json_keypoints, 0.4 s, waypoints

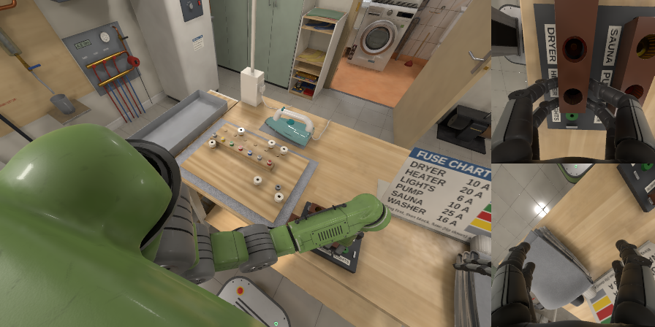R 468 -414 205, 0 1 -100, 58 81 1, 126, tips 18 -74 147, 18 74 147, -18 74 147, -18 -74 147. L 438 -79 41, -2 3 -100, 99 14 -1, 35, tips 18 25 146, 18 -26 145, -18 -26 146, -18 25 146. Base. Head 37 53. Camera 92 43 764, 48 37 -80, 60 -80 0
{"right": {"points": [467.8, -414.5, 324.7, 425.5, -472.9, 204.2, 510.8, -354.3, 205.3], "thumb": [18.4, -73.9, 146.7], "index": [18.4, 73.7, 146.7], "middle": [-18.4, 73.7, 146.7], "ring": [-18.4, -73.7, 146.7]}, "left": {"points": [440.6, -82.6, 160.5, 465.7, -74.8, 40.2, 411.1, -82.5, 41.0], "thumb": [18.1, 25.4, 145.6], "index": [18.4, -25.6, 145.5], "middle": [-18.4, -25.9, 145.7], "ring": [-18.4, 25.4, 145.8]}, "base": [0.0, 0.0, 0.000], "head": [0.648, 0.920]}

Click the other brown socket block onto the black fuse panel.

{"right": {"points": [468.1, -414.7, 324.6, 425.8, -473.2, 204.0, 511.1, -354.6, 205.1], "ring": [-18.4, -73.6, 146.7]}, "left": {"points": [440.5, -81.6, 183.4, 458.0, -75.2, 63.1, 418.4, -80.8, 63.7], "thumb": [18.7, -2.1, 133.7], "index": [18.4, 15.4, 123.5], "middle": [-18.4, 13.6, 126.2], "ring": [-18.4, -14.6, 126.8]}, "head": [0.647, 0.920]}
